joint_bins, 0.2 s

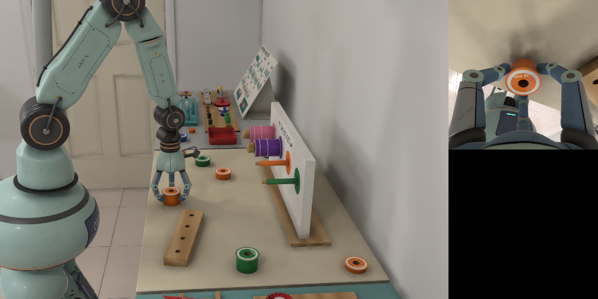R joints -18 25 137 -7 14 115, 305 101 29, -1 0 -100, 0 -100 0, 51, tips 0 -33 146, 29 17 146, -29 17 146. Torso joints 306. Base. Camera 349 -1236 729, 8 92 -38, 100 -8 1

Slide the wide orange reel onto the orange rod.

129 119 130 136 129 120 65 128 128 128 128 128 128 128 128 128 128 128 128 128
